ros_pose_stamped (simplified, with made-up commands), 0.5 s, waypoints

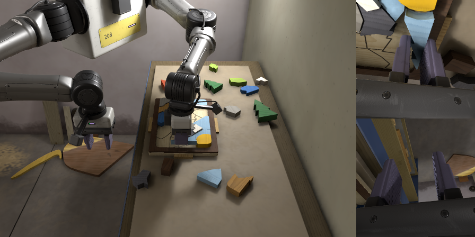R 361 -379 84, 0 0 -100, -81 -58 0, 42. L 519 -209 61, 0 0 -100, 59 -81 0, 16. Base. Camera 915 -758 653, -47 64 -61, 80 60 0
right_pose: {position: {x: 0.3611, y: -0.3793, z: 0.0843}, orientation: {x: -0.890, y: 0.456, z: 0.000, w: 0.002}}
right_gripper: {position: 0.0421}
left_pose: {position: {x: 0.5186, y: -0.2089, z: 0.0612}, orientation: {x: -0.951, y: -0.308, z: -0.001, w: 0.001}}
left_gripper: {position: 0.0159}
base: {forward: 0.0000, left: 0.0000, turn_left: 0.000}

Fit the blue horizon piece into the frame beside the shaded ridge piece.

right_pose: {position: {x: 0.3610, y: -0.3791, z: 0.0845}, orientation: {x: -0.890, y: 0.456, z: 0.000, w: 0.002}}
left_pose: {position: {x: 0.5193, y: -0.2085, z: 0.0470}, orientation: {x: -0.951, y: -0.308, z: -0.001, w: 0.001}}
left_gripper: {position: 0.0099}
base: {forward: 0.0001, left: 0.0000, turn_left: 0.000}
